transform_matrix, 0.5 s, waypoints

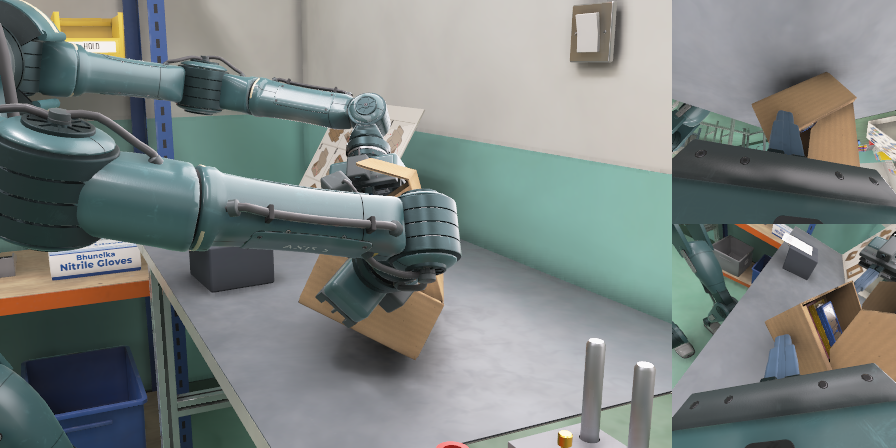R 532 -52 105, -38 77 -51, 58 63 52, 0. L 564 215 105, -5 -61 -79, 92 -33 20, 0. Base. Camera 555 -816 358, -3 97 -22, 100 3 -1
right matrix: -0.723 0.580 -0.375 0.532 0.102 0.627 0.773 -0.052 0.683 0.521 -0.512 0.105; gripper: 0.000
left matrix: 0.378 0.925 -0.046 0.564 0.720 -0.325 -0.613 0.215 -0.582 0.198 -0.789 0.105; gripper: 0.000
base: 0.000 0.000 0.000

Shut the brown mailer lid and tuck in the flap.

right matrix: -0.645 0.636 -0.425 0.548 0.084 0.611 0.787 -0.050 0.760 0.472 -0.447 0.111
left matrix: 0.382 0.923 -0.049 0.579 0.712 -0.328 -0.621 0.208 -0.589 0.202 -0.782 0.110
